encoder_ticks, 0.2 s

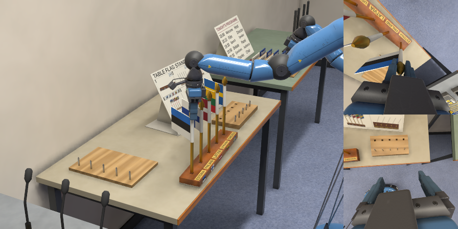R joints 17 0 130 0 -104 -20, 463 -335 1094, 42 -13 -90, 2 -99 15, 94. L joints 16 48 51 0 -98 -168, 672 386 1056, 1 1 -100, -47 88 0, 23. Torso joints 817. Base. Camera 23 2106 1865, 36 -84 -40, -92 -39 -1
2245,2050,3528,2050,860,1820,94,2229,2595,2629,2044,930,137,23,817,0,0,2048

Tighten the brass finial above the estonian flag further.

2244,2050,3527,2050,860,1820,94,2230,2594,2625,2044,934,136,46,816,0,0,2048
